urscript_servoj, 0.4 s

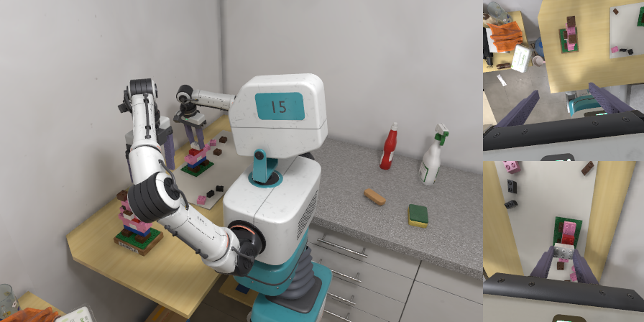R joints 108 39 -99 61 -88 104 -62, 568 -377 137, -3 -18 -98, 99 -14 0, 46. L joints 161 30 -118 87 148 -109 51, 331 173 379, 0 0 -100, 0 -100 0, 128. Torso joints 342. Base. Camera -286 838 1004, 39 -74 -55, -89 -46 0
servoj([1.8837, 0.6805, -1.7292, 1.0626, -1.5425, 1.8123, -1.0842]) # right
rq_move(163) # right
servoj([2.8160, 0.5320, -2.0514, 1.5174, 2.5789, -1.8964, 0.8922]) # left
rq_move(0) # left
set_torso([0.342])
set_base([0.000, 0.000, 0.0000])

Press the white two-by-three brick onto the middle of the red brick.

servoj([1.8601, 0.6850, -1.7322, 1.0648, -1.5457, 1.7928, -1.0841]) # right
rq_move(182) # right
servoj([2.8123, 0.5277, -2.0518, 1.5124, 2.5782, -1.8964, 0.8904]) # left
